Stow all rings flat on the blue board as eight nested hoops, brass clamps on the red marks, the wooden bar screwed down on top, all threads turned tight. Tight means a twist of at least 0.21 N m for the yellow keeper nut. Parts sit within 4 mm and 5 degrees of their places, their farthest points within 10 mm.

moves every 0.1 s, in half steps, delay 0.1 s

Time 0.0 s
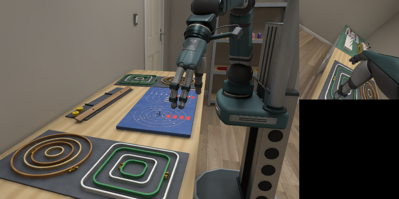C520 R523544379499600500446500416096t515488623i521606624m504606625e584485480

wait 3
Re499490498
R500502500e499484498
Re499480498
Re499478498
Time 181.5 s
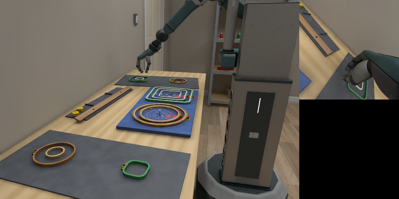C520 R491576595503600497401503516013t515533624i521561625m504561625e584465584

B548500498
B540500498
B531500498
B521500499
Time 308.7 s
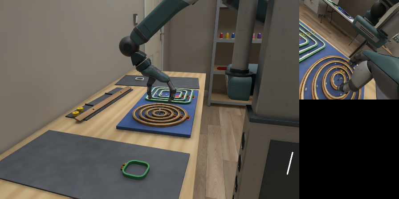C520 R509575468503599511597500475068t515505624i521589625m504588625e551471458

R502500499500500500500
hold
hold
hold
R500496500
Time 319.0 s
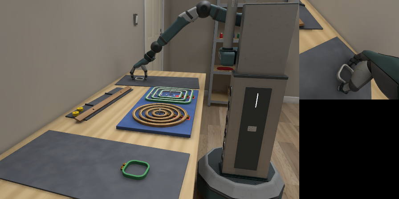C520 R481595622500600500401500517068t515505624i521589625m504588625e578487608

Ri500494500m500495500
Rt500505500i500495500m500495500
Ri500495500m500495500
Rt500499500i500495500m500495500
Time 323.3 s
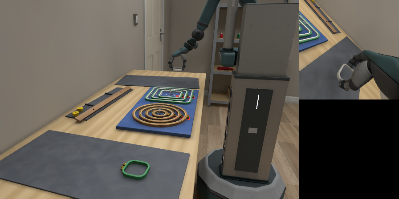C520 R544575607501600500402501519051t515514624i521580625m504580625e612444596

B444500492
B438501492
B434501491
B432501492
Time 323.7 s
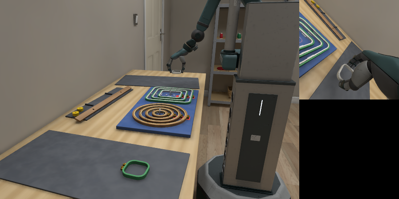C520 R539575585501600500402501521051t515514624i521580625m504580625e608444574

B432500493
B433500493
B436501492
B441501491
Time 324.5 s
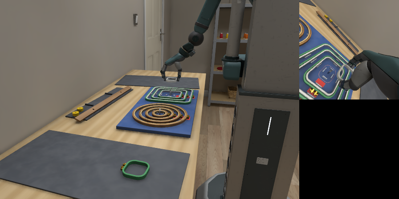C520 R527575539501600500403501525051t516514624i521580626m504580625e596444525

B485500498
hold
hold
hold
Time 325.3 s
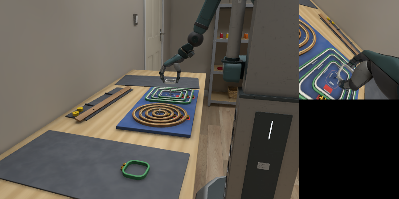C520 R526575533501600500403501526051t516514624i521580626m504580625e594444518

hold
hold
R501512497
R500528496
R500546494
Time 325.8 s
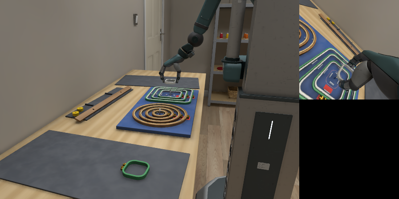C520 R526576532501600500403501526051t515514624i521580626m505580625e593444518

R501558491498500501500
R499554492
R500544496
R501532497
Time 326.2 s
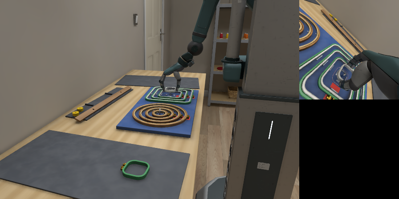C520 R526586531500600499403501526051t515514624i521580626m505580625e584451520

R500524500t500512499i500491499m500496500
R500512500t500504500i500497500m500498500
Rt500499500i500501500m500501500
R502500499t500497500i500504500m500503500
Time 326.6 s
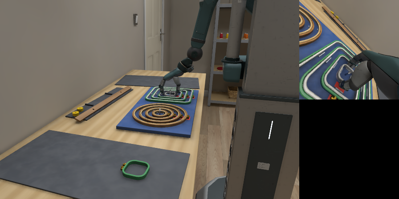C520 R525592531500600499403500526052t515513624i521580626m505581625e579455521

Rt500496500i500505500m500505500
Rt500495500i500505500m500505500
Rt500497500i500502500
hold
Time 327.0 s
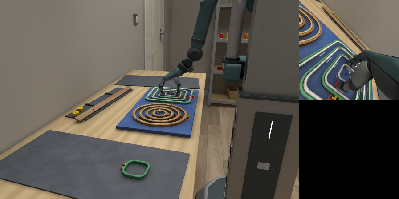C520 R526592531500600499403500526059t515510624i521584626m505584625e579455521

R500498500m499502500
R500490500
R500478500
R500462500m500499500
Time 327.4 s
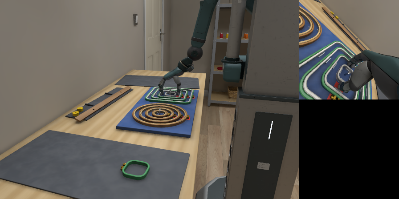C520 R526591531500600499403501526063t515508624i521586626m504587625e580454521

R500448500t500493500i500506500m500505500
R500436500t500487500i500513500m500511500
R500434500
R500448500
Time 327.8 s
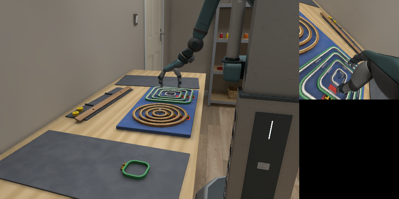C520 R525579531500600499403500526081t515499625i521595626m504595625e589447519

R500468500
R500484500
hold
hold
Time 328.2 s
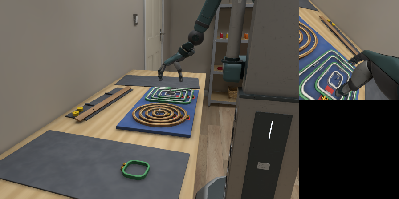C520 R526573531500600499403501526088t515495624i521598626m504598625e595443517

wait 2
R500500500505492496500
R499500498509482490500
R499502498514470482500
R499502498518460476500
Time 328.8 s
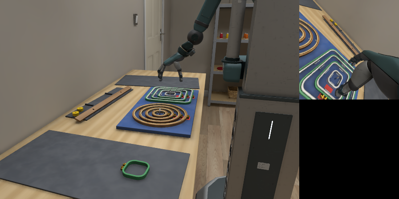C520 R526573531504600502402503520088t515495624i521598626m504598625e595443517

R501502497518456474500
R500500496518454474500
R500500496516454475500
R502502495514452475500
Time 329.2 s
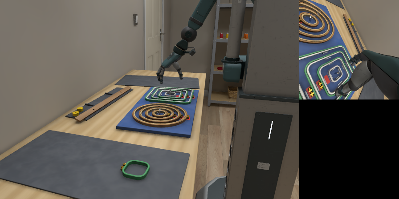C520 R526573531518596520403520490088t515495624i521598626m504598625e594444516

R503500497512452476500
R503500497512452476500
R503500497510450477500
R503500497508450477500
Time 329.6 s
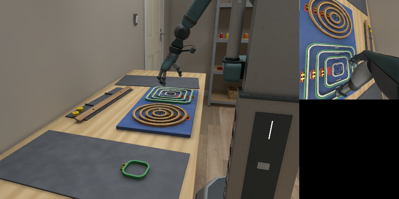C520 R527573531525589537417539461088t515495624i521598626m504598625e591445515

R504498499507450478500
R504498499504450477500
R506498498504450477500
R506500498502450478500
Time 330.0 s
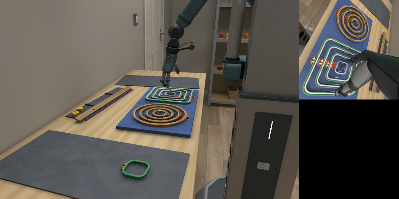C520 R528572531523583551445554436088t515495624i521598626m504598625e587447515

R506500500500450478500
R504500500498448479500
R506502500496448478500
R507502502494450479500
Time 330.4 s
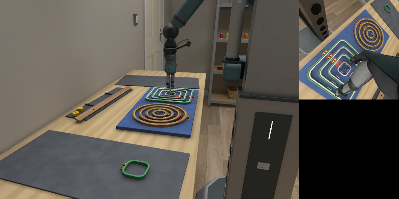C520 R528572531514580558482560422088t515495624i521598626m504598625e584450514

R505502502492450479500
R507502502489450478500
R507502502488450479500
R505504502486452480500
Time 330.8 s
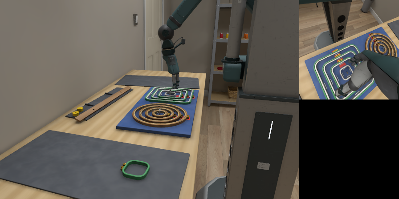C520 R530573531505582557522555420088t515495624i521598626m504598625e580453515

R505504502484452481500
R505504502481452479500
R503502503479454480500
R503504503478454481500
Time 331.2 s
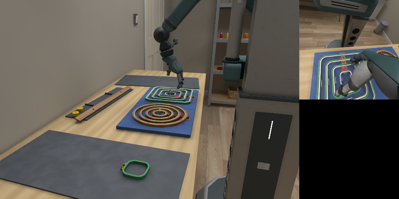C520 R530574532498588548557540428088t515495624i521598626m504598625e576457516

R503504503474454482500
R503504503472456483500
R503504503469458482500
R503504503470462484500
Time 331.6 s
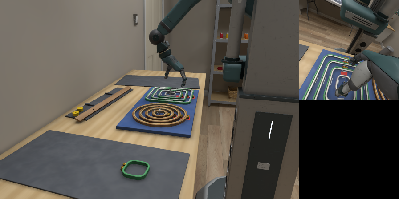C520 R531575532497595532580521444088t515495624i521598626m504598625e572462518

R503504503476470488500
R501502502482480492500
R500500500492490495500
hold
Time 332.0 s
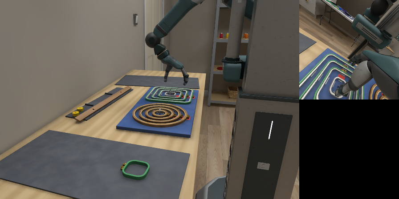C520 R532576532503599511594501466088t515495624i521598626m504598625e569466520

hold
hold
B496500500
B490500500
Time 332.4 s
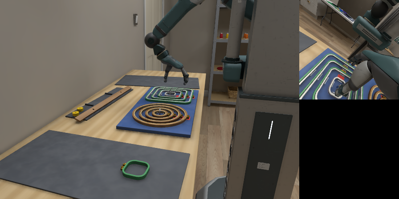C520 R532576532504599510594500467088t515495624i521598626m504598625e568467520

B482500500
B475500500
B468500500
B462500500
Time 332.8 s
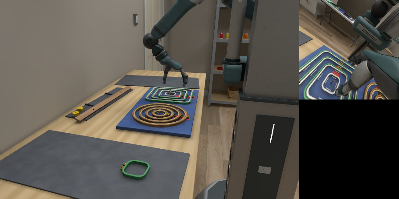C520 R530576526504599510594500467088t515495624i521598626m504598625e567467513

B456500500
B450500500
B444500501
B440500501
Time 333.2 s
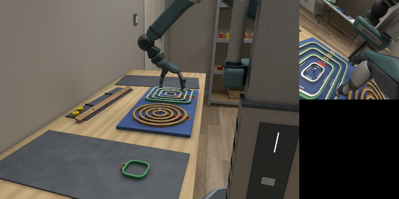C520 R524576505504599510594500467088t515495624i521598626m504598625e561467495

B437500501
B433500501
B430500501
B428500501
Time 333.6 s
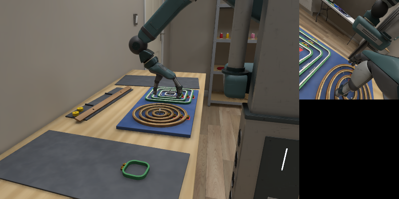C520 R516576478504599511594500467088t515495624i521598626m504598625e554467469

B427500501
B427500501
B428500501
B428500501
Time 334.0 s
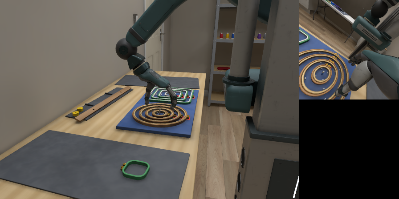C520 R507576447504599511595500467088t515495624i521598626m504598625e545467439

B430500500
B433500500
B437500501
B440500501
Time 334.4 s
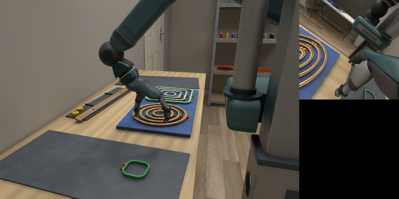C520 R499576418504599511595500468088t515495624i521598626m504598625e537467410

B445500501
B450500501
B455500501
B461500500
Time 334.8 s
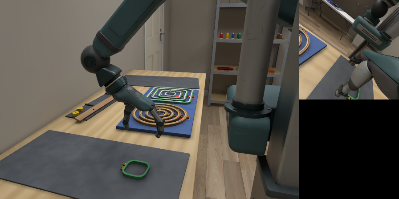C520 R493576396504599511595500468088t515495624i521598626m504598625e530467386

B468500500
B476500500
B483500500
B489500500
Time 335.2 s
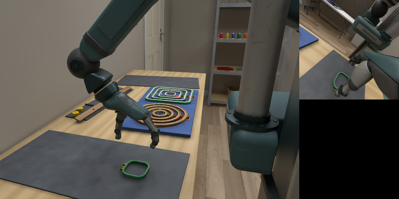C520 R489576384504599511595500468088t515495624i521598626m504598625e526467372

hold
hold
hold
hold
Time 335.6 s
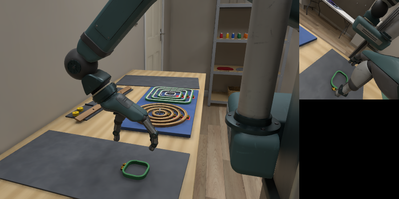C520 R489576382504599511595500468088t515495624i521598626m504598625e525467370

hold
hold
hold
hold
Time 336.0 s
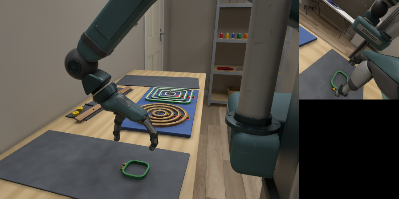C520 R489576382504599511595500468088t515495624i521598626m504598625e525467370

R500514496
R500530494
R500552489502500499500
R499568487504500499500
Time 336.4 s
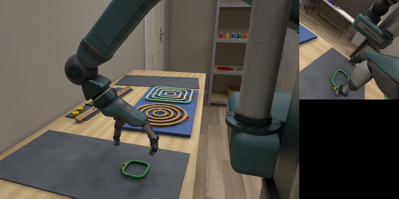C520 R489580381504599511595500468088t515495624i521598626m504598625e524469370

R500564489
R500550496
R500534500
R501522502
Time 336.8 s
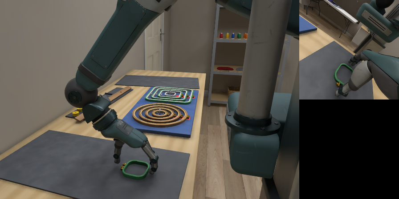C520 R489593379505599512595500468088t515495624i521598626m504598625e519477369

R500510500
hold
hold
Rt500505500i500496499m501494500
hold
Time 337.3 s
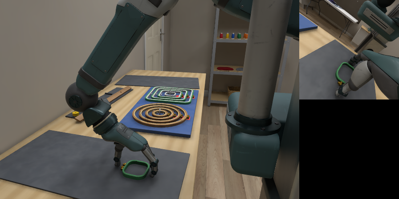C520 R489594379505599512595499468088t515495624i521598626m503598625e518479369

Rt500505500i500496500
R499502498t500505500i500494500m500494501
Rt500505500i500494500m500494501
Rt500505500i500495500
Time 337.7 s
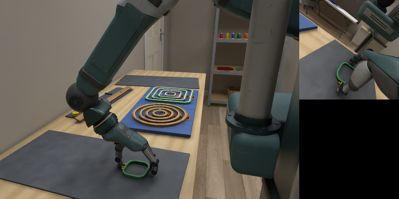C520 R489595380505599512595499468078t515501624i521593625m504596625e518479369

Rt500499500i500500501
Rt500499500
hold
Rt500504500m501498500
Rt500510501i500496500m501496501
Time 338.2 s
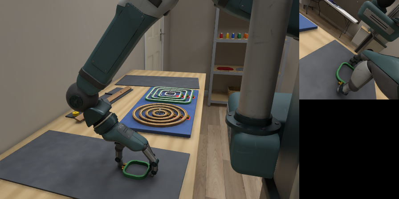C520 R489595380505599512595499468077t515502624i521591626m503596625e518479369

Rt501516500i500491500m501494500
Rt501516500i500489500m501492500
Ri499488500
R497500497i499486500m500492501
R497490497
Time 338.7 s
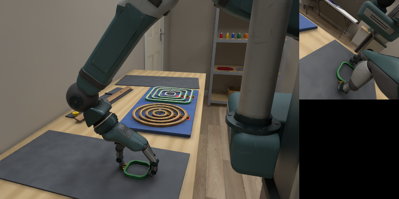C520 R489595380505599512595499468072t515506625i521592626m504594625e518479370

R499478498t501515499m500494500
R501460497
R502444499i500488500m500497499
R500428500
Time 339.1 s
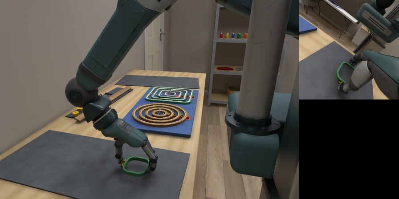C520 R489590379504599512595500468071t515505624i521590626m504591625e520475369

R500422500
R500436500
R500460500
R500482500
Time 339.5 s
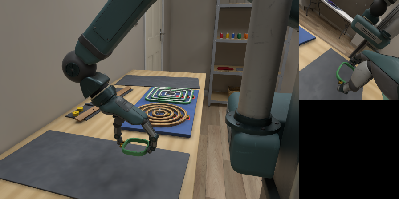C520 R489576379504599512595500468071t515505624i521590626m504592625e525466368

R500494500
hold
hold
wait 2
R500500500506508504500
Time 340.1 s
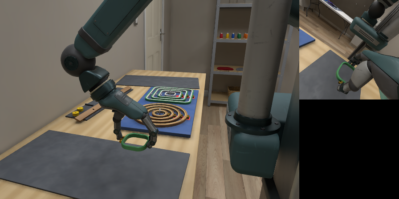C520 R489573379504599512595500468071t515505624i521590626m504592625e526465368

R500500500514516508500
R502498499521526511500
R503498497527536515500
R501500497531542518500
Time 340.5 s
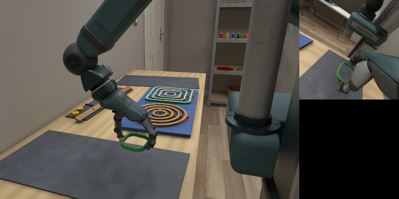C520 R489573380501598521590508458071t515505624i521590626m504592625e528463367

R502500499529544519500t502516499m500497500
R501500502525544520500
R501500502523546521500
R501500502521548520500
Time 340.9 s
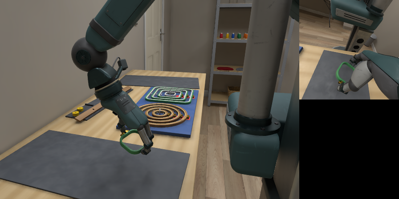C520 R489573380498592540573528438071t515505624i521590626m504592625e532458366

R498500501519548521500
R499500503516548519500
R499498503514550520500
R499498503512550521500
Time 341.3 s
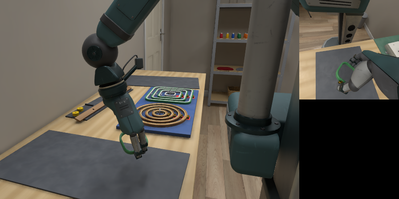C520 R488573380502584555538550422071t516505624i521591625m504592625e536454365

R499500503511550522500
R500500504508550521500
R500498504508550521500
R497498503506550521500
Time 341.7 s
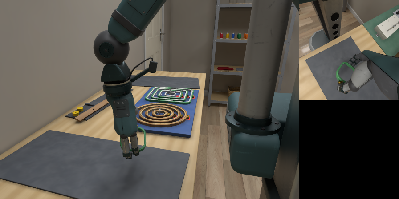C520 R488572381511580559499560420071t516505624i521591625m504592625e540450365

R497498503503552520500
R500498504502552521500
R500498504500550523500
R500498504498550522500
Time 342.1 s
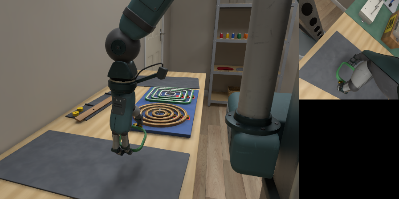C520 R488572382520581556464559428071t516505624i521591625m504592625e545447366

R500496504496550523500
R500498504493550522500
R500496504493550522500
R500498506492550524500
